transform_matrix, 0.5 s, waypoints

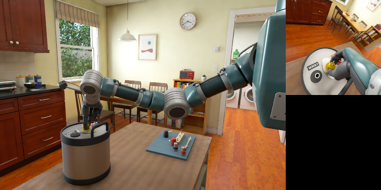R 694 -12 1037, 12 9 -99, 58 -82 -1, 20, tips 15 28 124, 24 64 126, 6 63 125, -10 43 56, -22 41 51. Base. Camera 146 522 1310, 46 -87 -19, -88 -47 2
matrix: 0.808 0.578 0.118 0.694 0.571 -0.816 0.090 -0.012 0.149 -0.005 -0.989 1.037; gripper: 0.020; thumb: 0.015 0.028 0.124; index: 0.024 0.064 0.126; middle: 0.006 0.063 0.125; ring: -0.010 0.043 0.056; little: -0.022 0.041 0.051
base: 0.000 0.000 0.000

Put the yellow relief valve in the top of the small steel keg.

matrix: 0.980 0.147 0.138 0.694 0.144 -0.989 0.027 -0.011 0.140 -0.007 -0.990 1.035; gripper: 0.019; thumb: 0.015 0.027 0.124; index: 0.023 0.065 0.126; middle: 0.006 0.064 0.125; ring: -0.011 0.044 0.055
